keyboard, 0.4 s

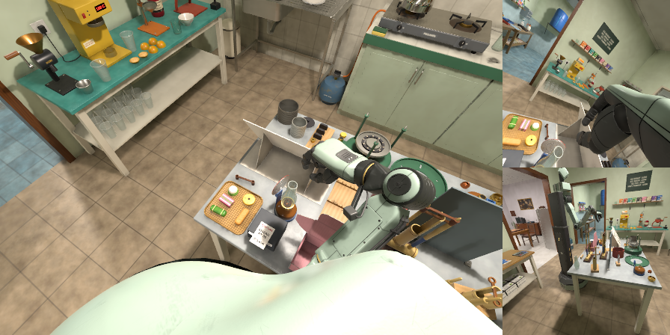R 167 567 383, -21 93 31, -51 -37 77, 5, tips 20 39 149, 21 74 150, 8 52 90, -13 48 80. Base. Head -39 55. Camera 974, 0 82 57, 100 0 0

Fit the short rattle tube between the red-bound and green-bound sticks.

B -88 0 0.0
